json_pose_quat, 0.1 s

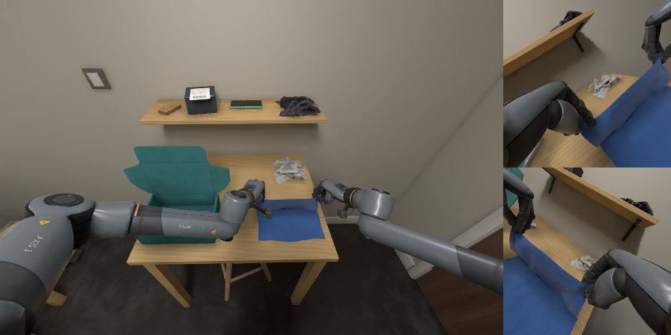R 587 -251 892, 24 24 -94, 91 29 30, 0, tips 16 46 120, 24 54 124, 6 54 124, -13 49 121. L 586 -35 891, 25 -21 -94, -93 22 -30, 0, tips 13 -51 121, 23 -44 122, 6 -57 129, -13 -47 121. Base. Head 0 42. Camera 134 0 1460, 74 0 -67, 0 -100 0
{"right": {"position": [0.587, -0.251, 0.892], "rotation": [0.027, 0.573, 0.801, 0.169], "gripper": 0.000, "thumb": [0.016, 0.046, 0.120], "index": [0.024, 0.054, 0.124], "middle": [0.006, 0.054, 0.124], "ring": [-0.013, 0.049, 0.121]}, "left": {"position": [0.586, -0.035, 0.891], "rotation": [0.038, -0.601, 0.782, -0.162], "gripper": 0.000, "thumb": [0.013, -0.051, 0.121], "index": [0.023, -0.044, 0.122], "middle": [0.006, -0.057, 0.129], "ring": [-0.013, -0.047, 0.121]}, "base": [0.000, 0.000, 0.000], "head": [0.000, 0.734]}

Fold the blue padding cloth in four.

{"right": {"position": [0.572, -0.252, 0.884], "rotation": [0.035, 0.571, 0.800, 0.180], "thumb": [0.020, 0.063, 0.112], "index": [0.023, 0.039, 0.117], "middle": [0.006, 0.046, 0.120], "ring": [-0.013, 0.050, 0.121]}, "left": {"position": [0.570, -0.034, 0.883], "rotation": [0.045, -0.600, 0.781, -0.167], "thumb": [0.020, -0.072, 0.110], "index": [0.022, -0.034, 0.117], "middle": [0.006, -0.038, 0.119], "ring": [-0.013, -0.048, 0.121]}, "head": [-0.002, 0.733]}
